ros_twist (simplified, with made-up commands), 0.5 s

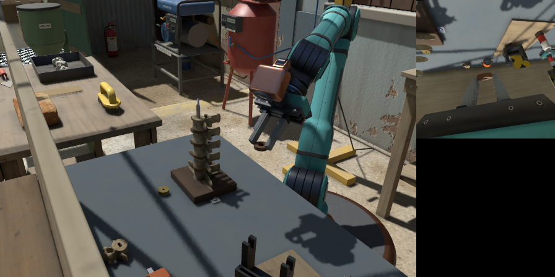R 403 230 210, 70 33 -63, -41 91 1, 31. Camera 794 828 579, -36 -81 -46, -91 40 0

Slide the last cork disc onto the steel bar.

twist: {linear: {x: 0.057, y: -0.153, z: 0.096}, angular: {x: 0.00, y: 0.00, z: 0.01}}
gripper: {position: 0.026}
